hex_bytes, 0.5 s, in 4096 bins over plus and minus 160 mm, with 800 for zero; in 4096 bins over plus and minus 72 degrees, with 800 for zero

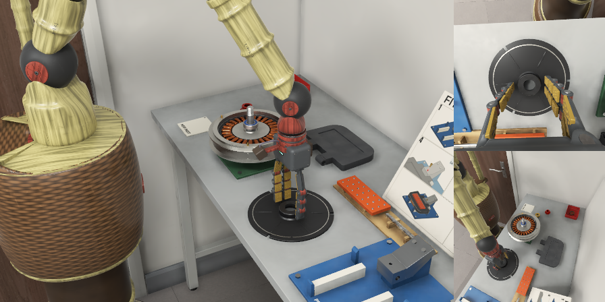R 112 840 1101, 0 100 0, -40 0 92, 73. Base. Camera 874, -3 53 85, 100 5 0

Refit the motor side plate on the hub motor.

8018058177FB806800D83800800800
